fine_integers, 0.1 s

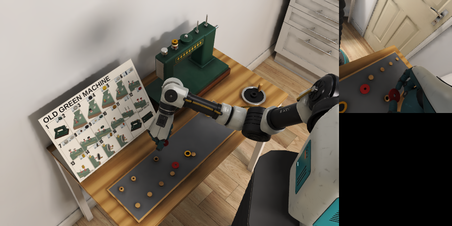R 459 -246 111, 0 0 -100, 19 98 0, 14, tips 17 26 107, 17 66 108, 6 45 63, -10 42 57, -22 42 52. Base. Camera 271 431 1222, 15 -59 -80, -97 -24 0
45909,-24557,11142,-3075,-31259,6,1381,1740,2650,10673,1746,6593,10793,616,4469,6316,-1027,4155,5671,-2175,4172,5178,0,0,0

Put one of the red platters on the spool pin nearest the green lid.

45821,-28936,13368,-5786,-30861,-11,0,1711,2988,10495,1837,6081,10562,618,4479,6315,-1050,4176,5659,-2137,4175,5159,-2,-8,-1
